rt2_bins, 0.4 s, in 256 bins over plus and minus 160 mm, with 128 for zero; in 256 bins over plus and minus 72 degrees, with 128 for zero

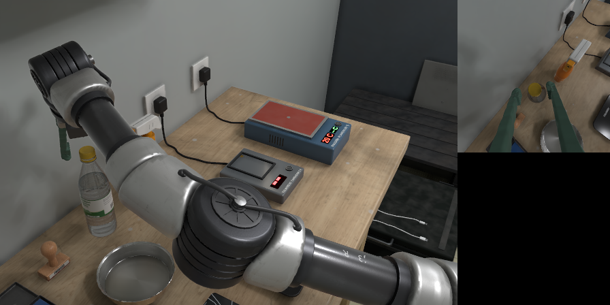R 67 -745 1105, -34 -38 -86, -76 65 1, 56. Camera 559 -127 1623, -70 -41 -58, -51 86 1

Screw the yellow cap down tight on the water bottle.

0 125 129 128 129 128 190 106
